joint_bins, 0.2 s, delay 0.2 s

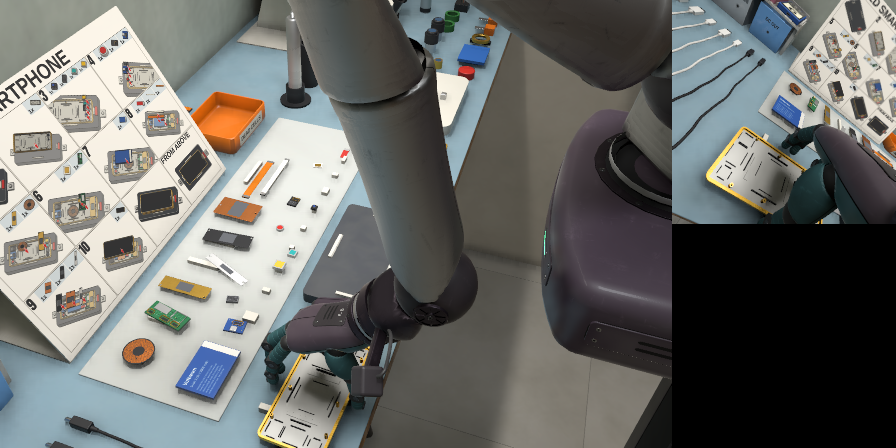R joints -34 66 0 131 28 -52 12, 361 135 21, 2 0 -100, 100 -5 2, 89, tips 15 -5 124, 23 99 125, 7 98 125, -10 41 63, -22 39 58. Torso joints 855. Camera 189 556 674, 25 -71 -66, -94 -34 1

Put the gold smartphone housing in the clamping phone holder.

128 128 128 128 126 128 128 237 128 128 128 128 128 128 128 128 128 128 128 128 129 128 129 128
